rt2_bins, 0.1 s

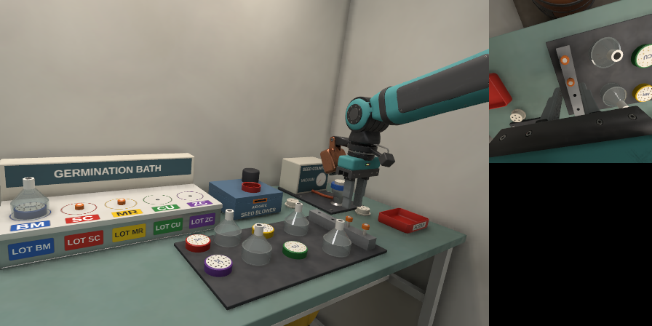R 576 -105 104, 0 0 -100, 4 100 0, 34. Base. Camera 139 581 354, 78 -59 -22, -58 -81 9

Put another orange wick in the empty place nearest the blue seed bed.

0 128 128 128 128 128 128 177 128 128 128
